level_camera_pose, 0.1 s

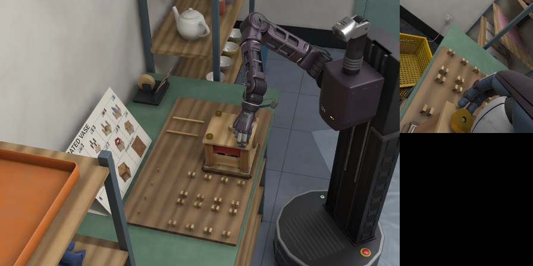R 117 1278 1374, -1 100 1, -49 1 -87, 34, tips 13 16 104, 20 62 105, 6 62 105, -8 34 55, -18 33 50. Base. Camera 1468, -3 67 74, 100 4 0
R529820593499600501451501413034t500500500i500500500m500500500r500500500l500500500 B500500500

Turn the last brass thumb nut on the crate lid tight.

R529820593500600501486501401034t500499500i500501500
